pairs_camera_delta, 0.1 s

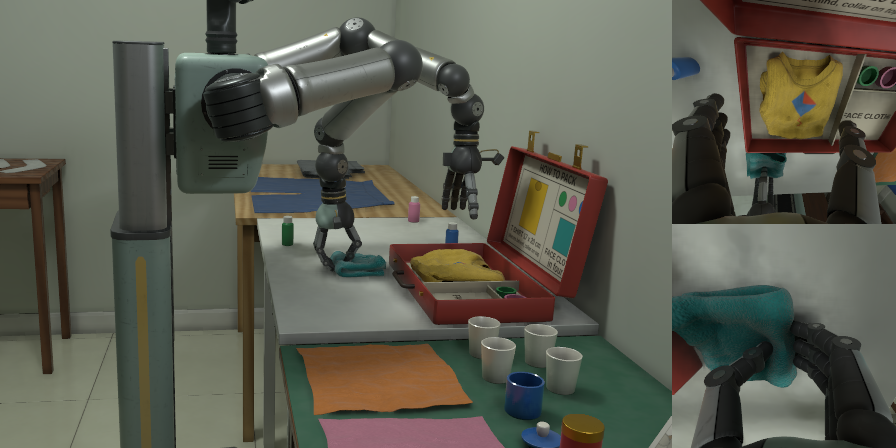R 4 88 1793, 6 96 26, -99 9 -12, 23, tips 0 -22 145, 23 17 147, 0 18 147, -23 18 147. L 304 -39 1773, -1 99 16, 15 16 -98, 126, tips 0 76 145, 23 -74 146, 0 -74 147, -23 -74 147. Base. Camera 1312, 3 -97 -24

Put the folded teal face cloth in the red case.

R: position x=+1 y=+3 z=+0 rotation rx=-0.1 ry=-0.1 rz=+0.4 grip=-18 thumb thumb_x=+0 thumb_y=+6 thumb_z=+0 index index_x=+0 index_y=-6 index_z=+0 middle middle_x=+0 middle_y=-5 middle_z=+0 ring ring_x=+0 ring_y=-6 ring_z=+0 | L: position x=+0 y=+0 z=+0 thumb thumb_x=+0 thumb_y=+0 thumb_z=+0 index index_x=+0 index_y=+0 index_z=+0 middle middle_x=+0 middle_y=+0 middle_z=+0 ring ring_x=+0 ring_y=+0 ring_z=+0 | base forward=+0 left=+0 turn_left=+0.0
